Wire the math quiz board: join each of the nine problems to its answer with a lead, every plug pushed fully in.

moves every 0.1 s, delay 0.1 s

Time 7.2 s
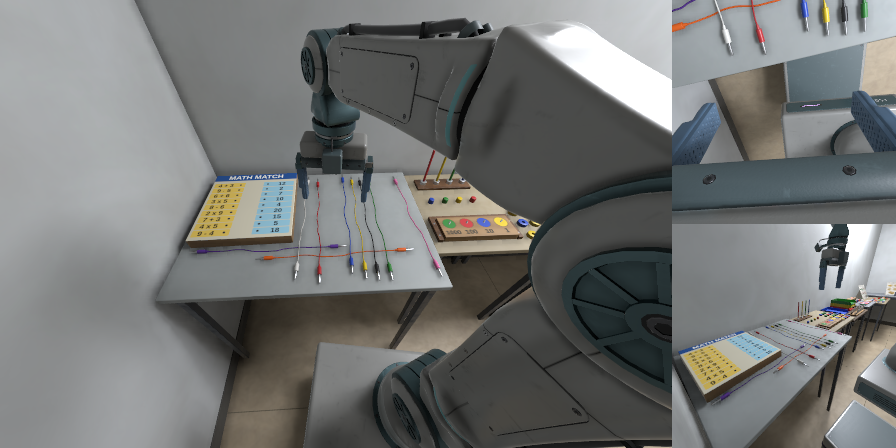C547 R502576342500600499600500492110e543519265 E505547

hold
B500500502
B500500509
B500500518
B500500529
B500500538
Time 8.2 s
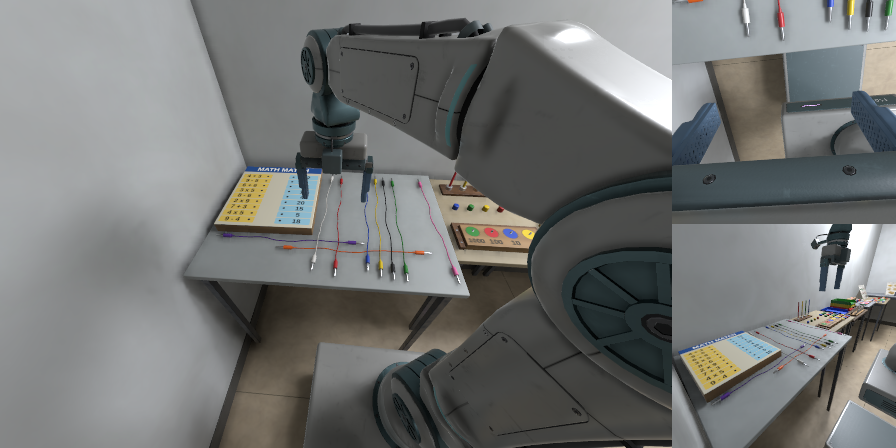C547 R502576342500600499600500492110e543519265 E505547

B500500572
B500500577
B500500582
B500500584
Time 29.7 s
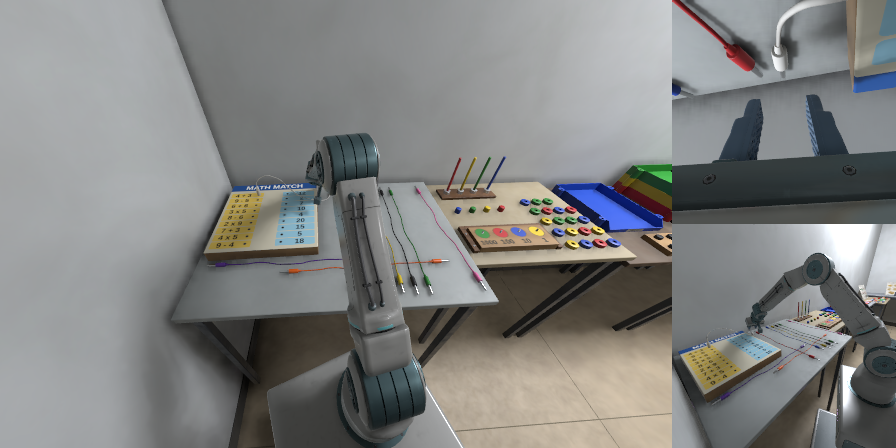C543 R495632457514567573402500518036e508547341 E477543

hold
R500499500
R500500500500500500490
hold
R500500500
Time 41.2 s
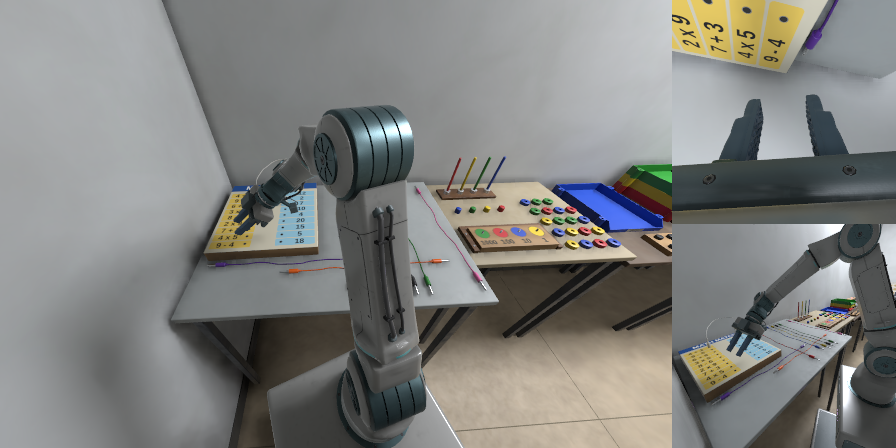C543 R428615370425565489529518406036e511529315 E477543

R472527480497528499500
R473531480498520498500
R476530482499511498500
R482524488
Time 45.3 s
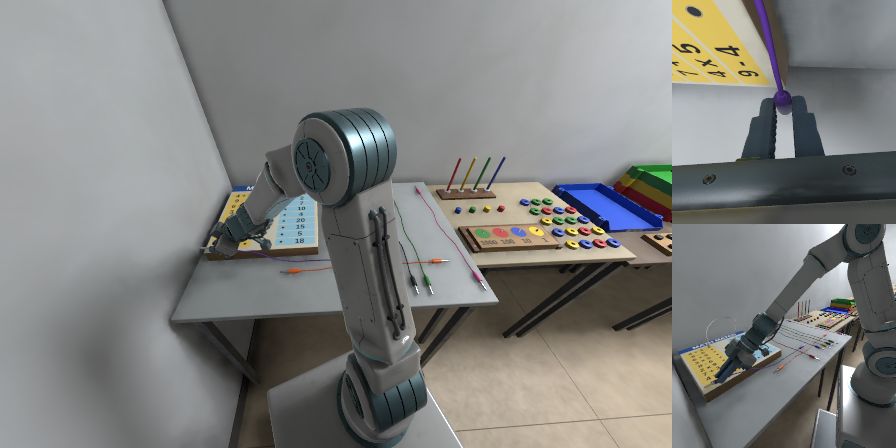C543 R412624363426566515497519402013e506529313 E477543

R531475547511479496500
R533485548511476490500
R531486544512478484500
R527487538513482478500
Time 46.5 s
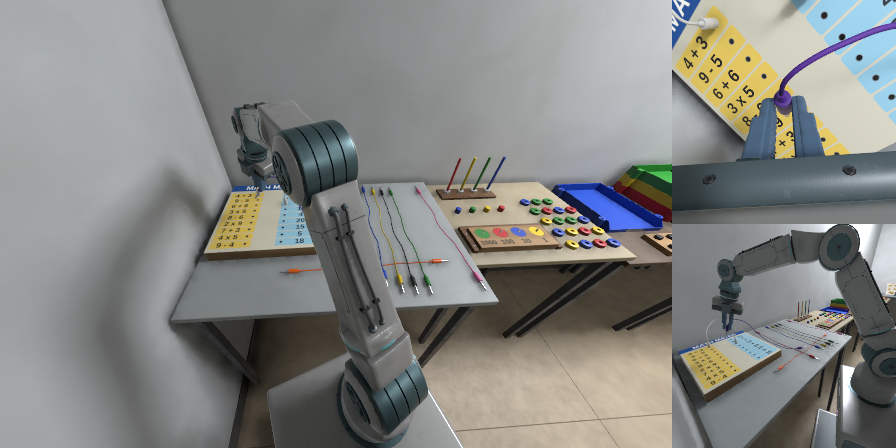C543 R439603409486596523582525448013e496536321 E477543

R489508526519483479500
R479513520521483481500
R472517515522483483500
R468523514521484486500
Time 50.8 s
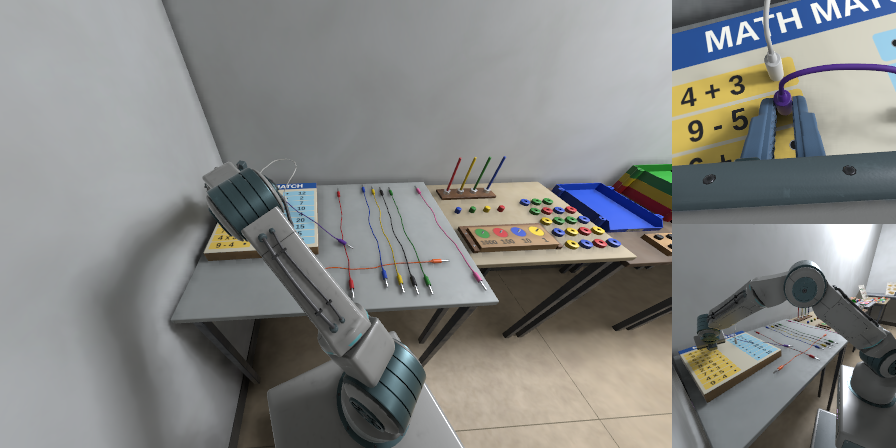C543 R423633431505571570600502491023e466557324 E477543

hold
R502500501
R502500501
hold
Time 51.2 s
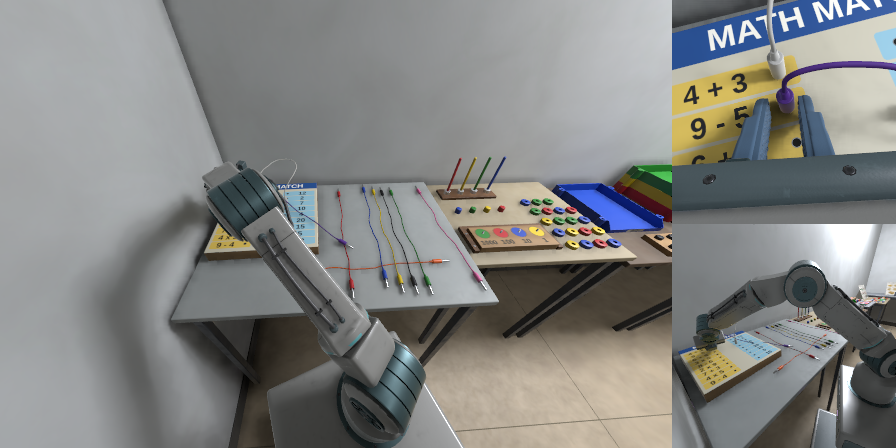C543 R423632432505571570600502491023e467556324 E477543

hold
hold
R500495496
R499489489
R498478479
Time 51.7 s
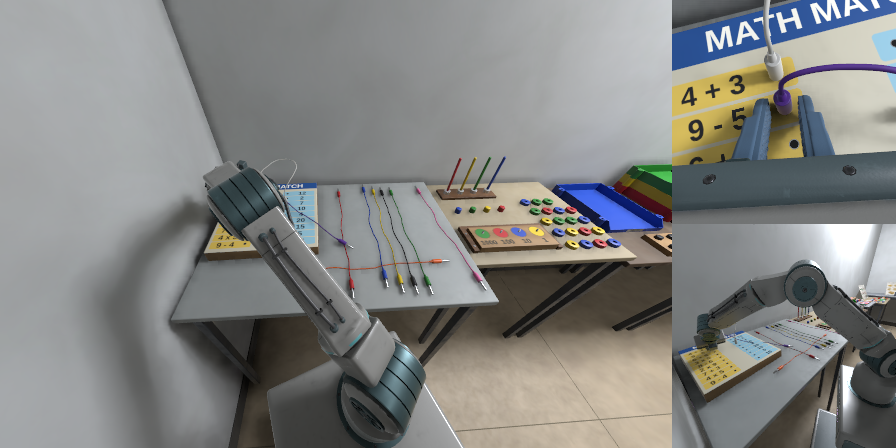C543 R423632431505571570600502491023e467556324 E477543

R498470470498500499500
R498461461493499496500
R502457457487498492500
R514461457480495490500
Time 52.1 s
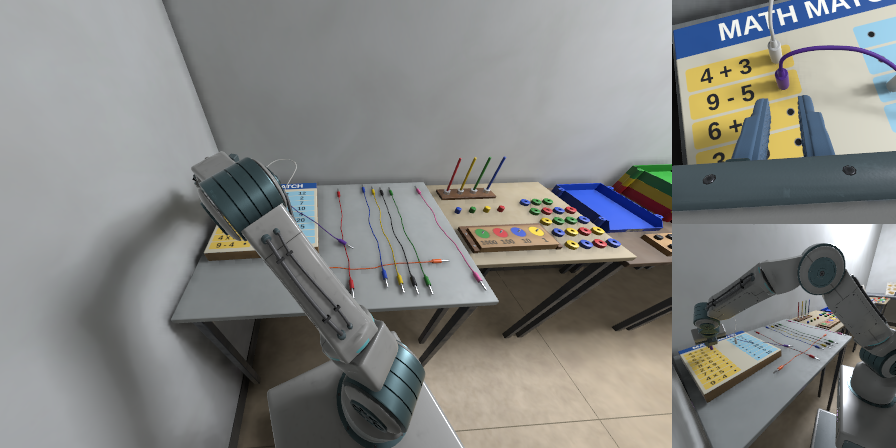C543 R423620420506574567600499491023e471547316 E477543

R529470460475492489500
R544484469472489489500
R553495478471487490513
R559503484471486491500
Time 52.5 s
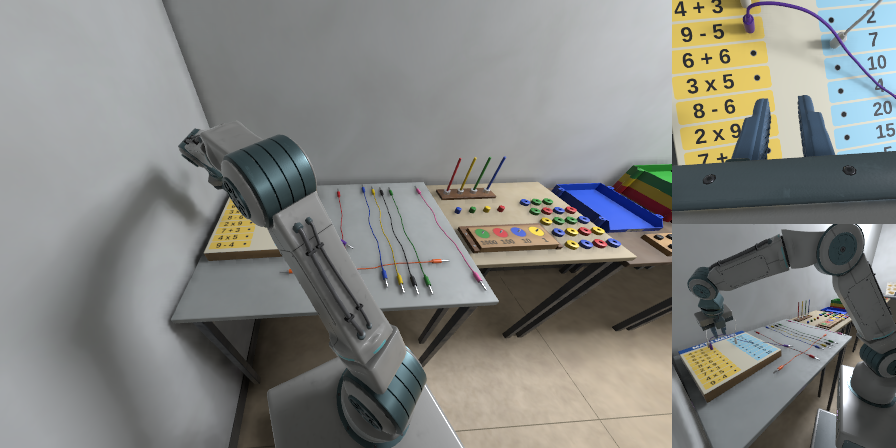C543 R433608404513590542598483505023e484538315 E477543

R561506486471486492500
R561508486471485492500
R561509488471485493500
R560509488471485494500
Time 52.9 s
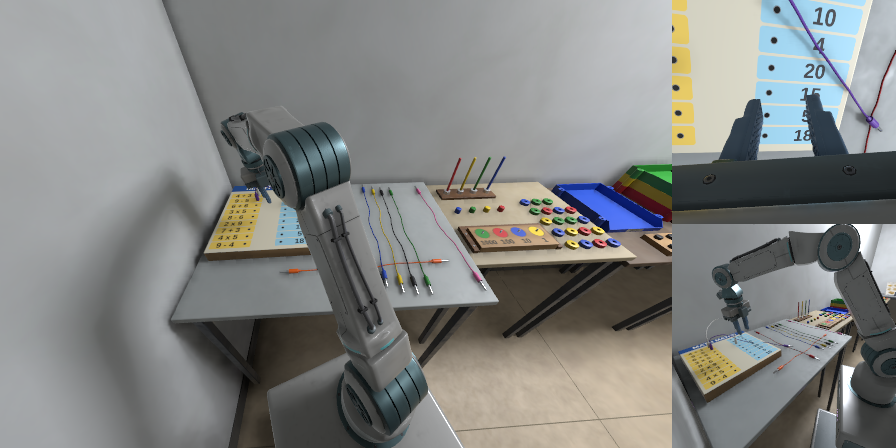C543 R457609397519598508592479533036e495537321 E477543

R559509489471485493500
R556513488472484492500
R553518488473484490500
R550525487476484489500
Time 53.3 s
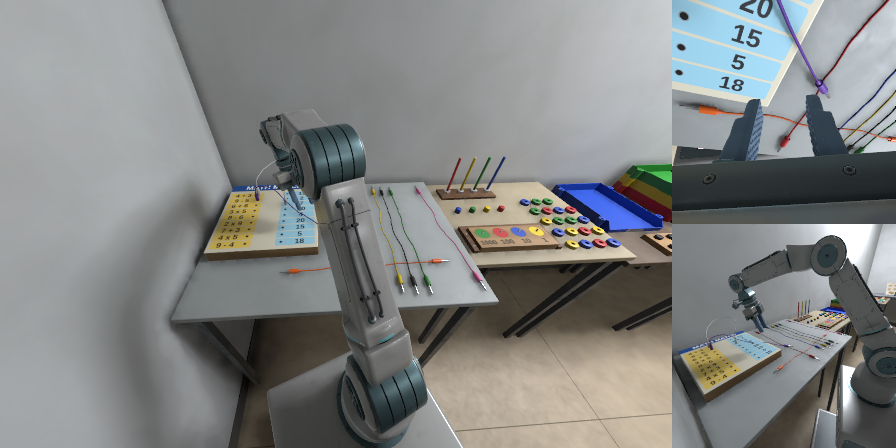C543 R481613393531592475580489559036e500540330 E477543

R547531487479485489500
R541534487486489492500
R533533488492493495500
R522524491
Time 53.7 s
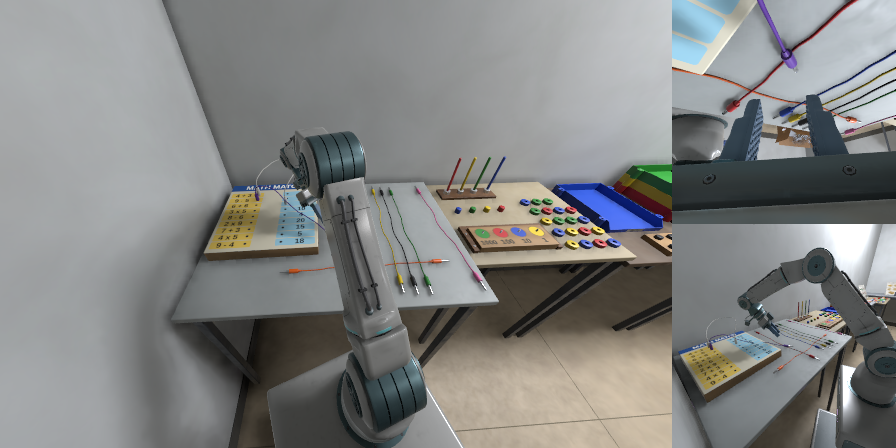C543 R500625388549577459565499576036e502545337 E477543

R513515494499499499500
R506507497
hold
hold
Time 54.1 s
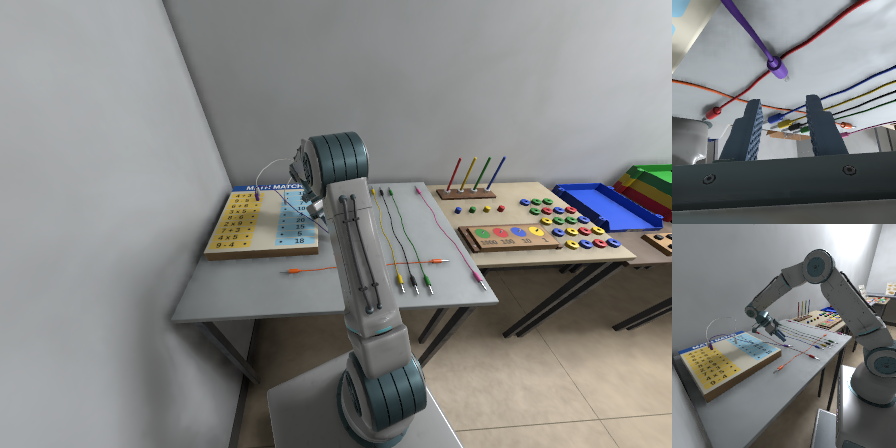C543 R507632385552574458563500578036e503546338 E477543

hold
R501502500500499501490
R501504499501498501500
R501507497502496502500
R501509496503493504500
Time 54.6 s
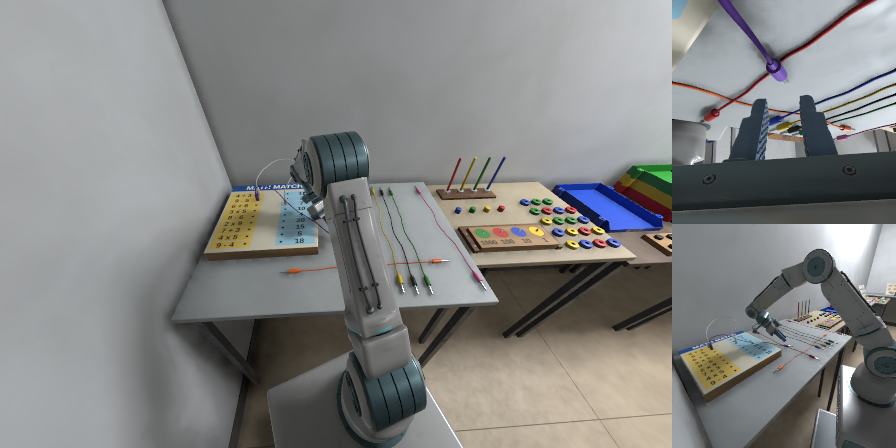C543 R507633385552575459562500579026e503545338 E477543

R502511497503490505500
R502512497503490505500
R501513498502492504500
R501512498
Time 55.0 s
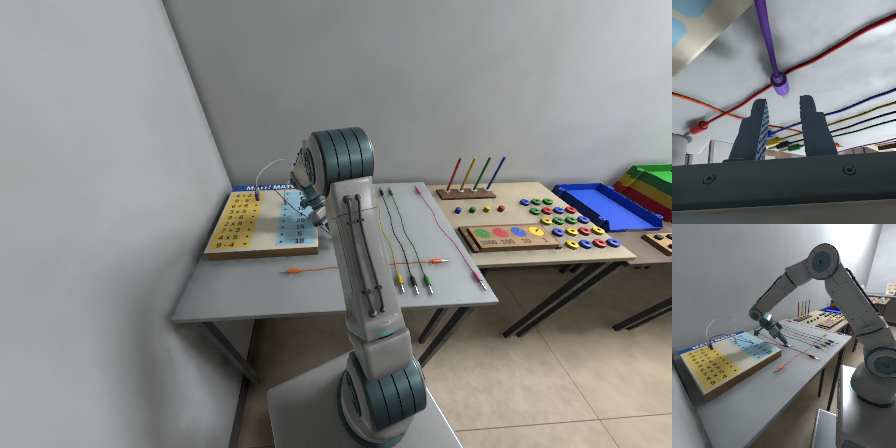C543 R508638383552579468552500585026e504542334 E477543

R500511499
R500508500
R499504500501499500500
hold
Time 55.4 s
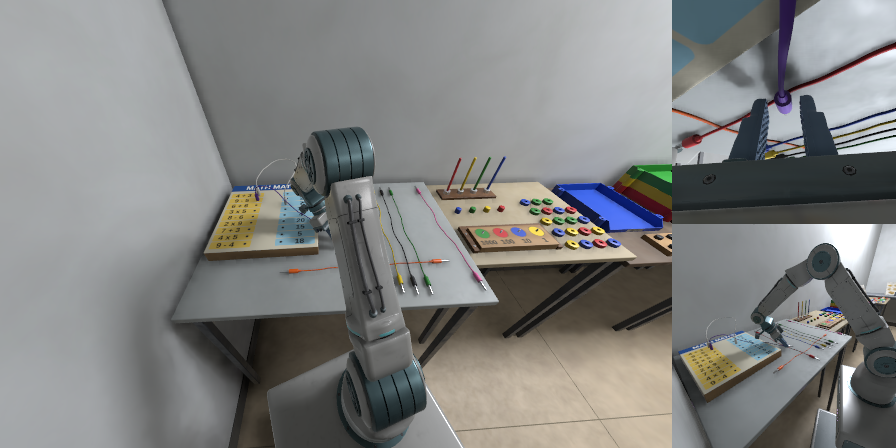C543 R508642383552580471549501587026e504542335 E477543

R500500500500500500500
R501500500500500500474
R500500500500500500500
hold
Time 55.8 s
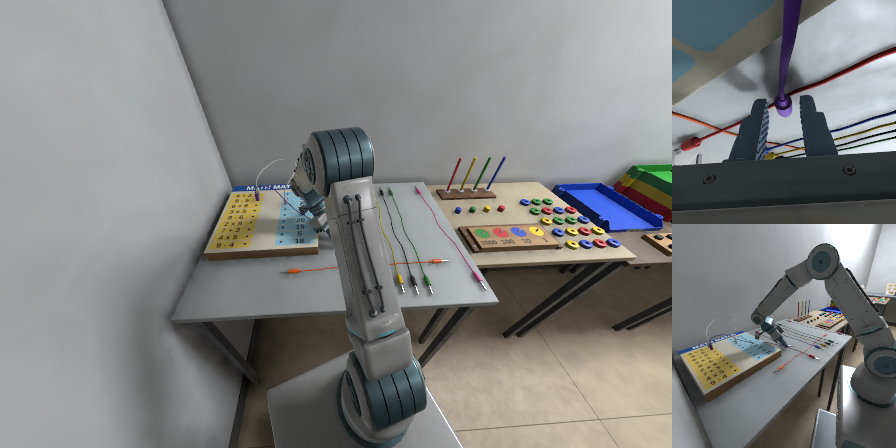C543 R508643383552581471548500588021e504542335 E477543

hold
hold
hold
R501493500
R500484500500500501500
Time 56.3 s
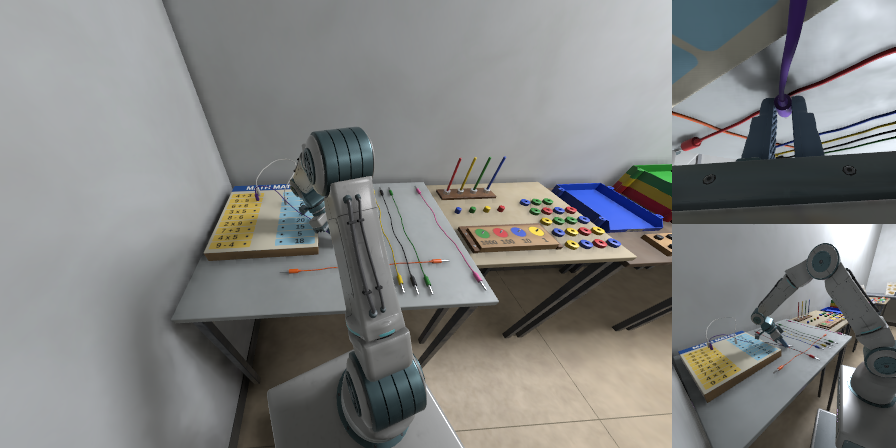C543 R508642383552581472548500588012e504542335 E477543

R499471501500499503500
R495461503500497507500
R485457508502494515500
R475461514504492523500
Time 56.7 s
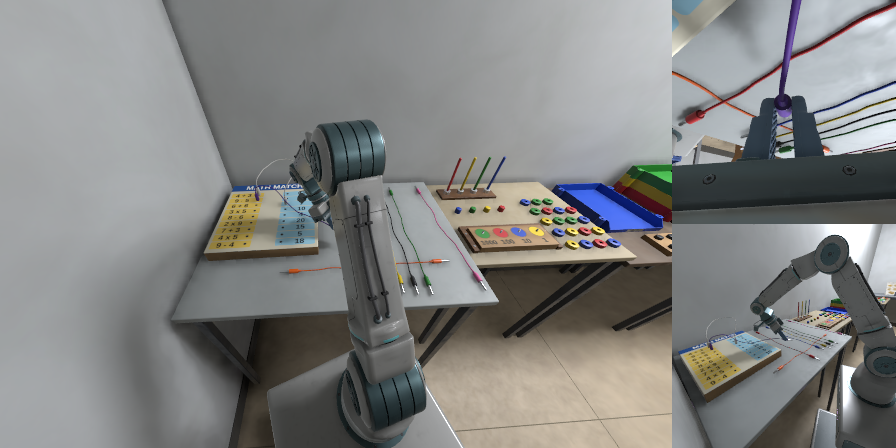C543 R506630384546584473546503589012e507538330 E477543

R468472520506490528500
R465483523507489530500
R464490524508489530500
R464492524508490530500
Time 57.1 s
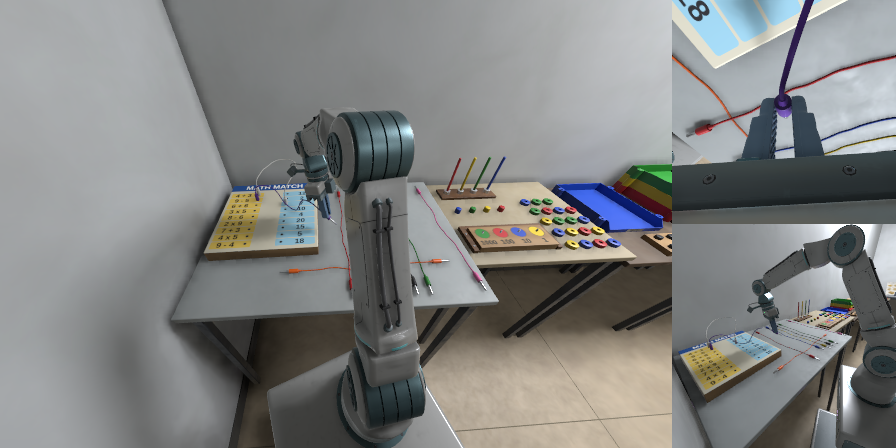C543 R493619392513598485529511595012e514533323 E477543

R465493523509490530500
R466494523509489530500
R467496523509489531500
R468498523507489531500
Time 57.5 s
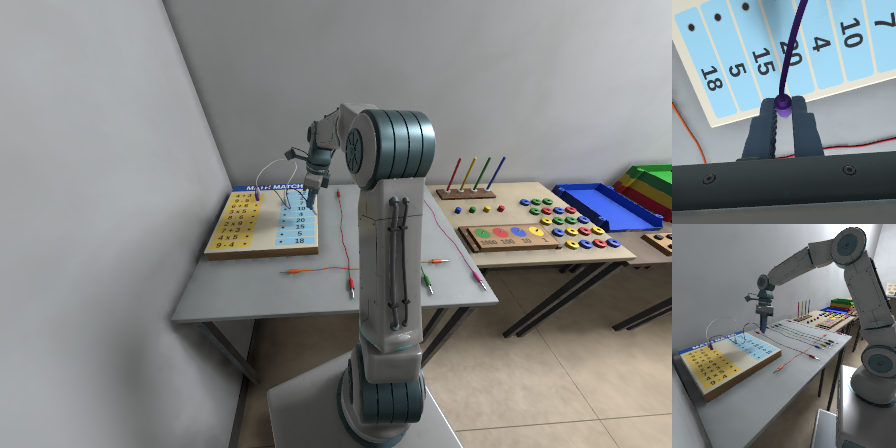C543 R478616401472596496510507599012e520533324 E477543

R467503521505489529500
R464508518504490526500
R462512512502493518500
R466513506501497510500
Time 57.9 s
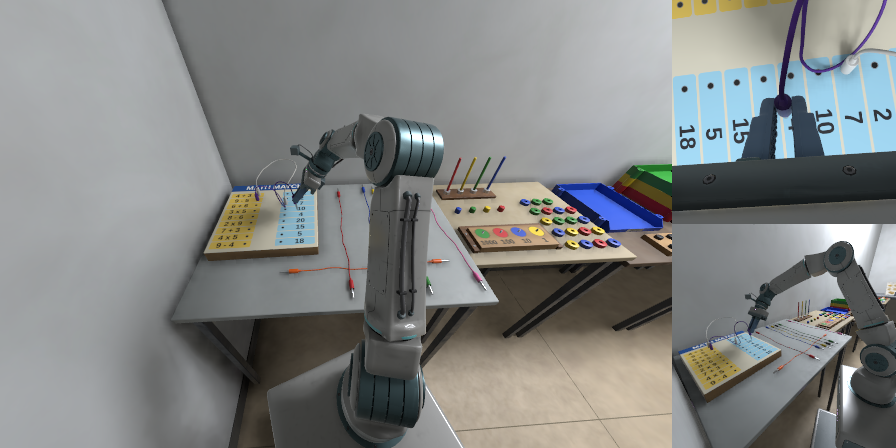C543 R464617409439579495493501600012e528539333 E477543

R473512501501499504500
R482509499
R491505499
hold
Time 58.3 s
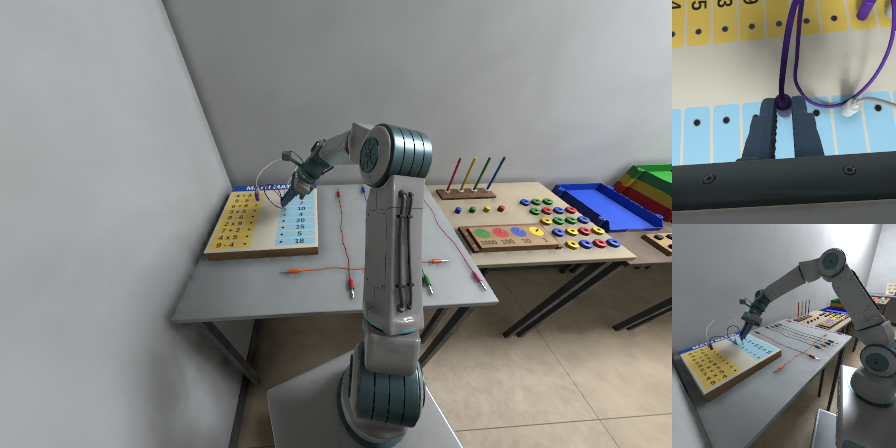C543 R454621410434575495491500600012e527543339 E477543

hold
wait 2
R501501500500500501500
R502503500500500502500
R501507500
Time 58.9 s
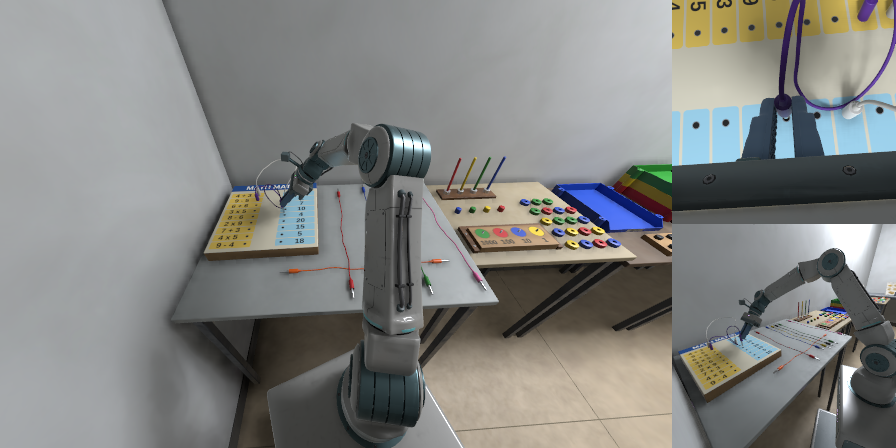C543 R454621410434575495492500600012e527543340 E477543

R500510500
R499509500
R499506500
R500504500
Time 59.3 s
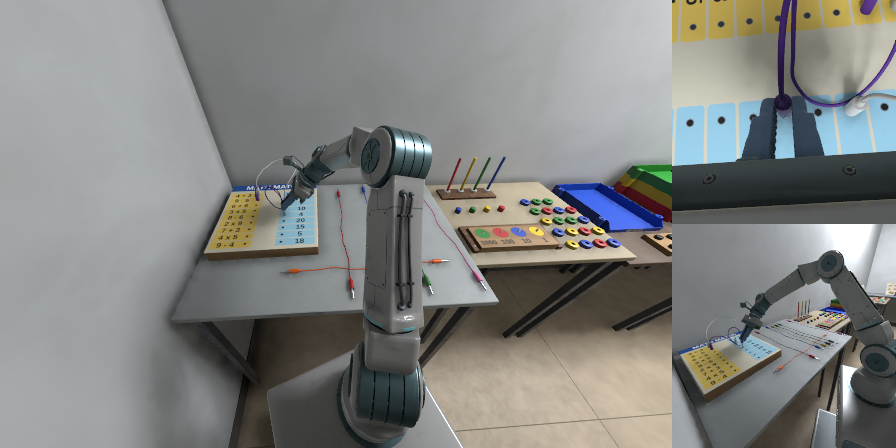C543 R454625410433574494491500600012e528545341 E477543

R501502500
hold
hold
R501501500
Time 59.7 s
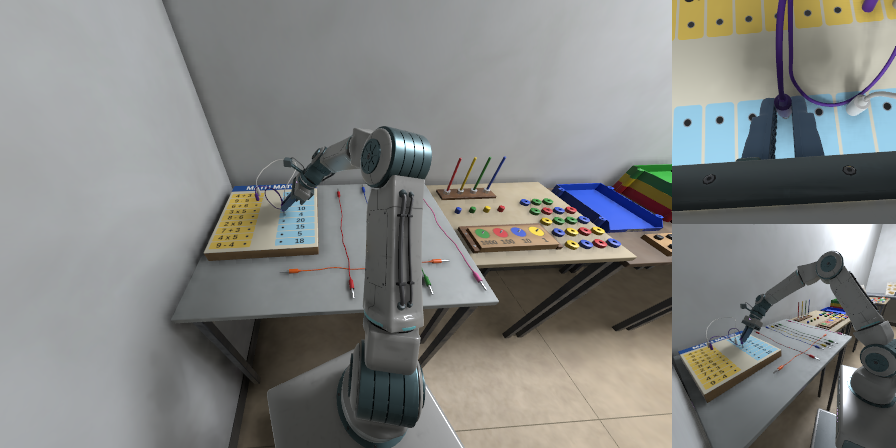C543 R454626410433574495492500600012e528545341 E477543

R501504500
R501508500
R501510500
R501513500
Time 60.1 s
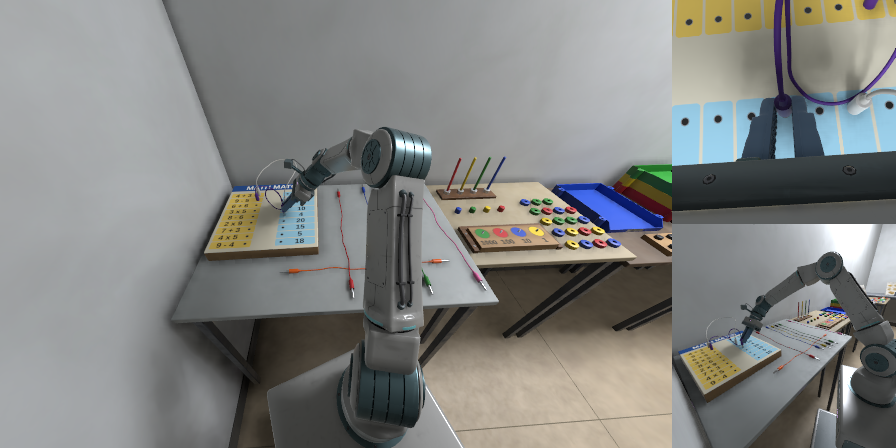C543 R454627410432574495492499600012e528546342 E477543

R501514500
R501515500
R500519500
R501519501
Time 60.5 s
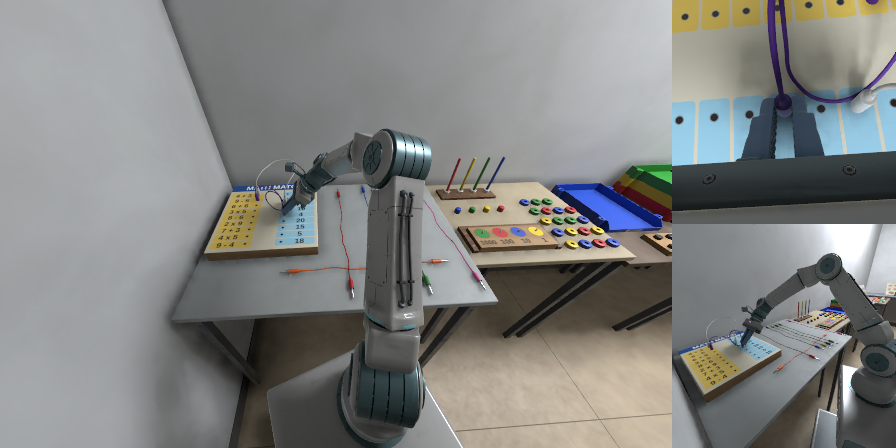C543 R454630410432573495492499600012e529547344 E477543

R501515500
R500513500
hold
hold
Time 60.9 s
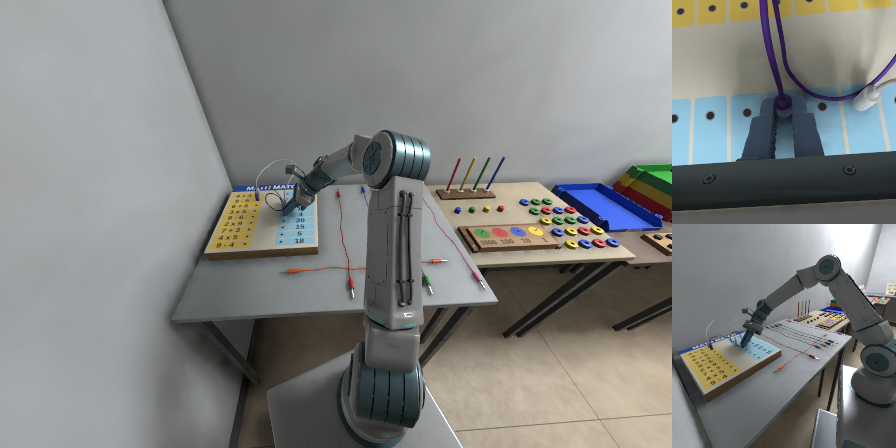C543 R454632410431573495492499600012e529548345 E477543

R500506500
R500501500
R500499500
R500499500500500499511
hold
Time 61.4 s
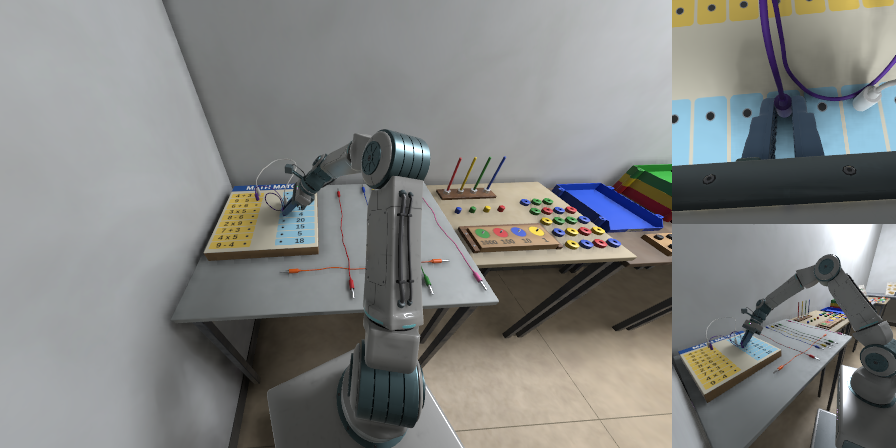C543 R454631410433574495492500600012e529547344 E477543

hold
R500499500
hold
hold
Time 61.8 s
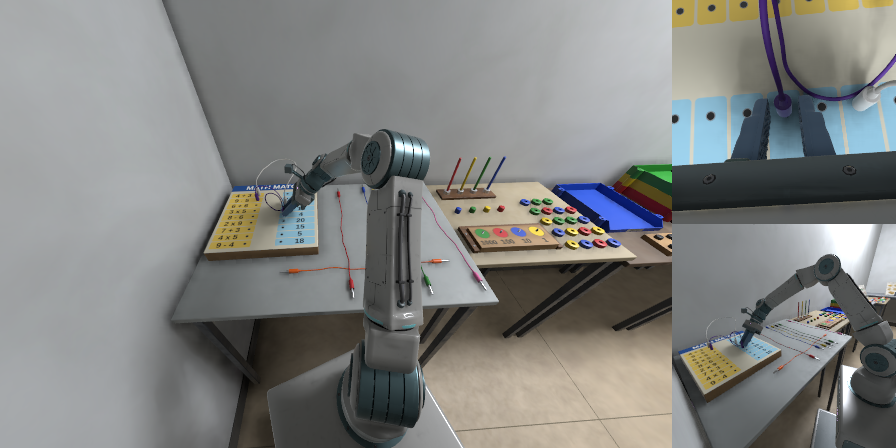C543 R454631410433574495492500600023e528547343 E477543

hold
R505495500
R511489501
R520478501499500499500
R528469502497501498500
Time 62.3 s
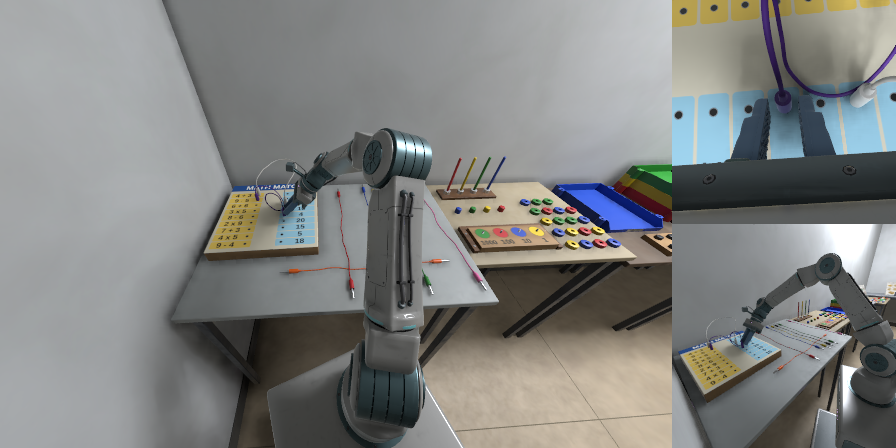C543 R456629410433574495491500600023e529546342 E477543

R536461501493506492500
R540459499489511485500
R538463492487515480500
R536471485486518477500
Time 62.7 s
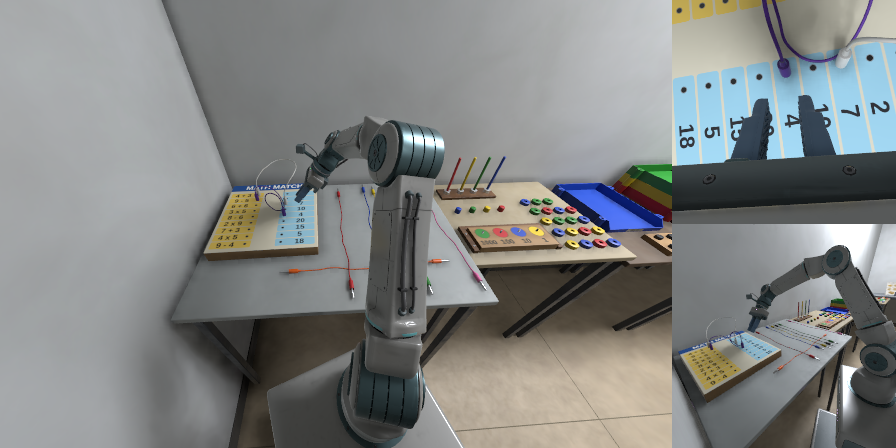C543 R470614410441580493500509600023e529540335 E477543

R535481477487519476500
R532489469487520476513
R529498462488520477500
R525503459488520477500
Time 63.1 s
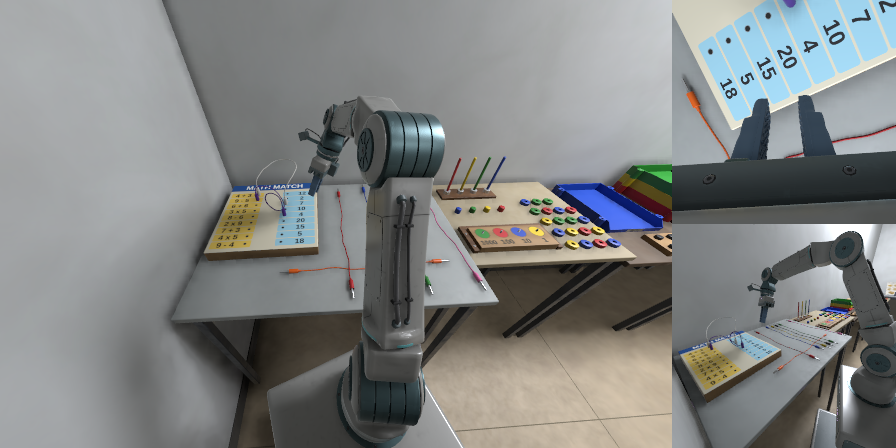C543 R484606402467594489531522593023e524533325 E477543

R523507457488520477500
R522508457487521477500
R522508457487521478500
R522508458486521479500
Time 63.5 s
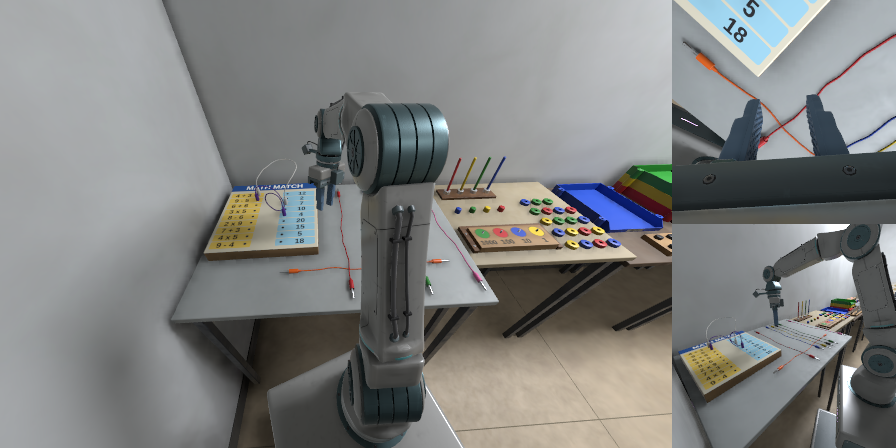C543 R495608385494597478563521575036e520528315 E477543

R521510459485522480500
R520512460484522481500
R518515461482522482500
R516518463481522485500
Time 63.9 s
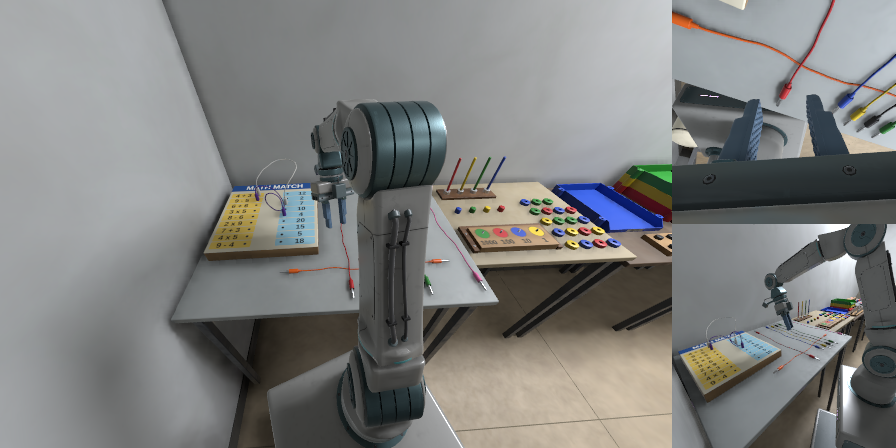C543 R504611368511590458587512548036e518528313 E477543

R515524464481522488500
R514529464481520490500
R513533466485515493500
R510533471491509496500
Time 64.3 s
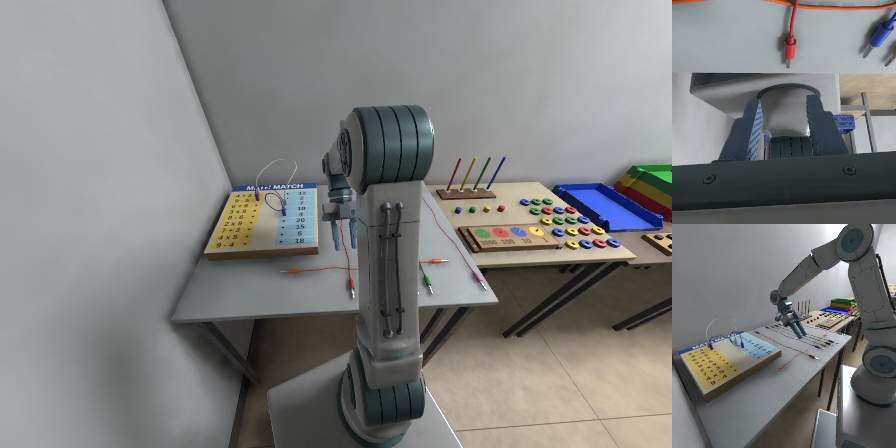C543 R510621353510573432599502517036e518531320 E477543

R507524478496504499500
R504516486
R502508494
hold
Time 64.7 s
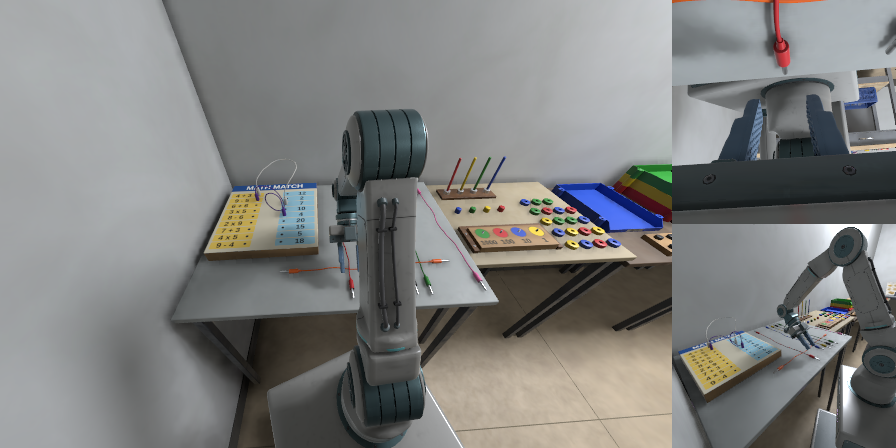C543 R513631343506566426600500508036e519532323 E477543

hold
hold
R500503499500500500490
R500507499
R500514498500499500500
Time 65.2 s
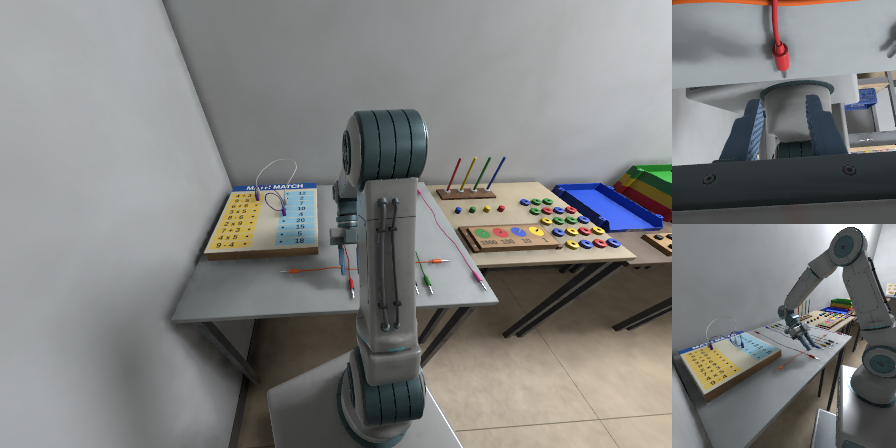C543 R514632343506567426600500509026e519532324 E477543

R500519498e502506511
R500520498
R501517499
R501513500
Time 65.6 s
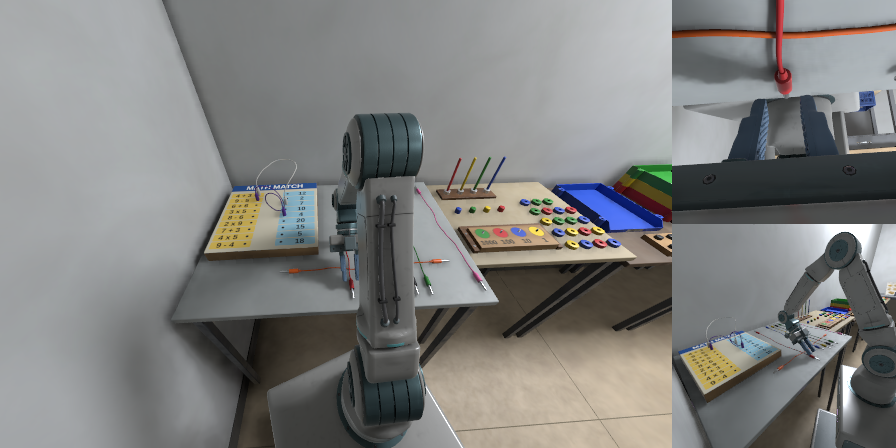C543 R514639342507567426600500509026e519535327 E477543

R501509500
hold
R500502500
hold
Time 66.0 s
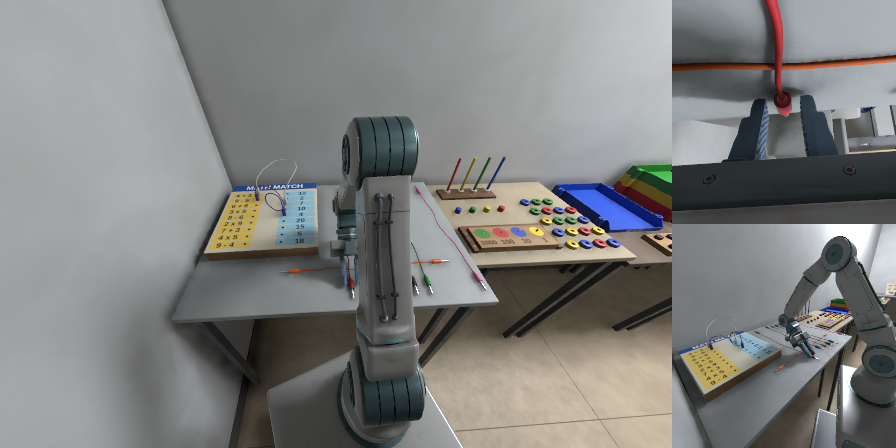C543 R514643342507567426600500509026e519536330 E477543

R500500500500500500474
hold
hold
hold
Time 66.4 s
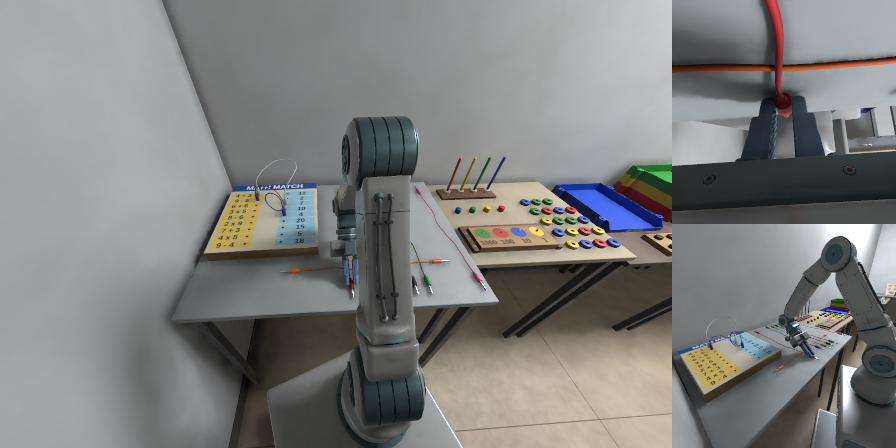C543 R514643342507567426600500509013e519537330 E477543

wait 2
R499493501
R498485502
R496472503502499500500
R493460506503500500500
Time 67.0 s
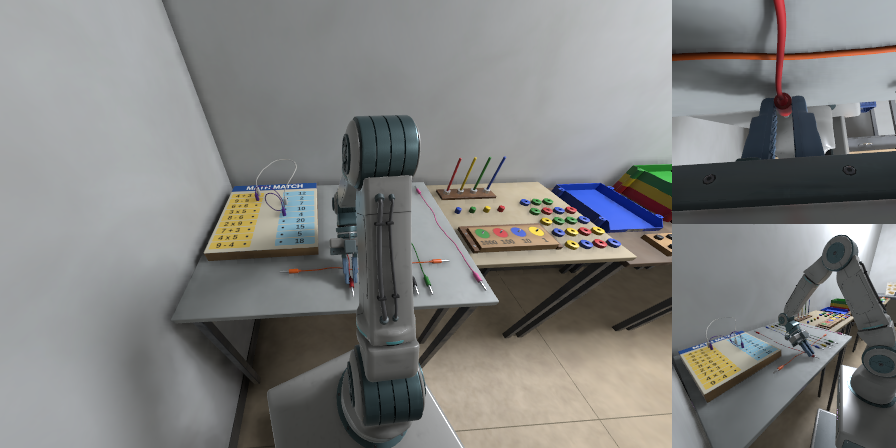C543 R514641342507567426600500509013e519535328 E477543

R486451512507500500500
R478450521511500501500
R468457531517500501500
R461467539523502501500
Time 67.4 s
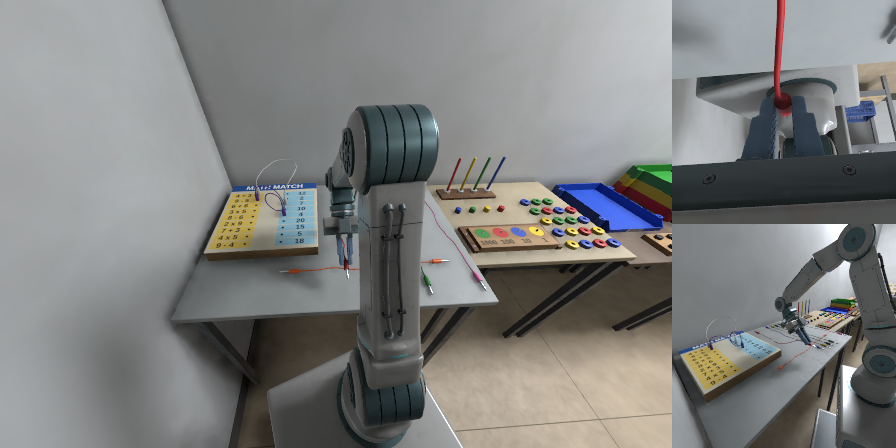C543 R508622347507574433599500510013e519529316 E477543

R455476544527503501500
R452481546529504501500
R449484547530504501500
R448485547531505500500
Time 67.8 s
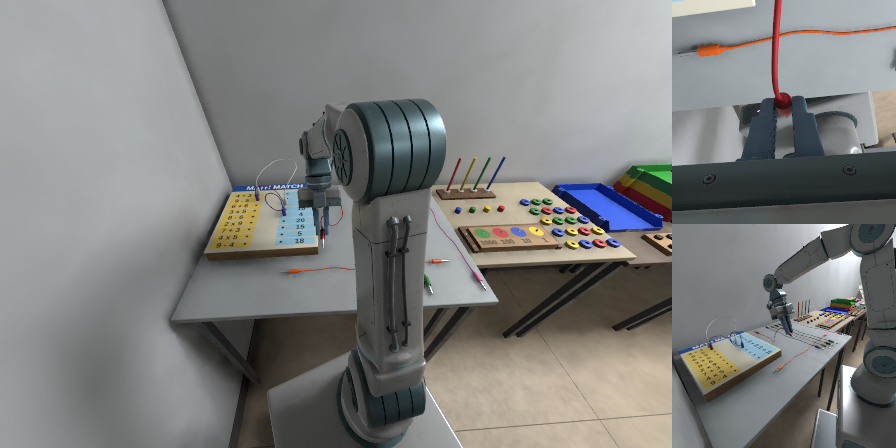C543 R490611364504593463600498506013e516526308 E477543

R448486546532505500500
R447487546532504500500
R447488546531504500500
R446489546531504500500
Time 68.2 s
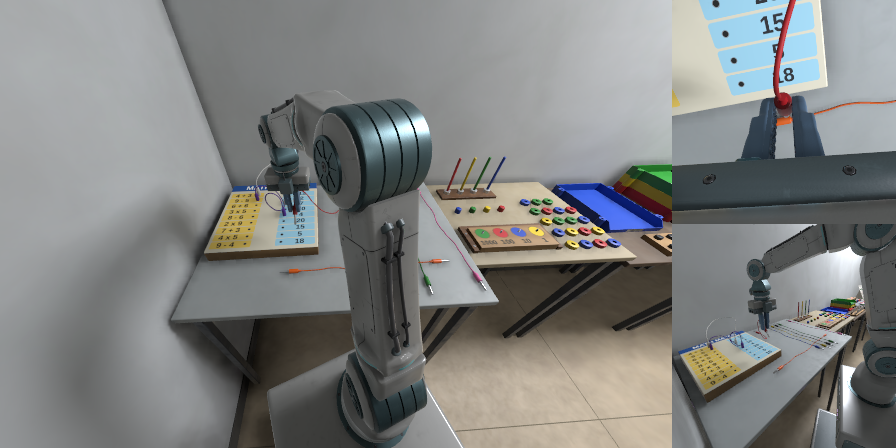C543 R469605382503600506600497498013e511526306 E477543

R445494545531504499500
R445500542530503499500
R445512539526501499500
R448522535522500500500
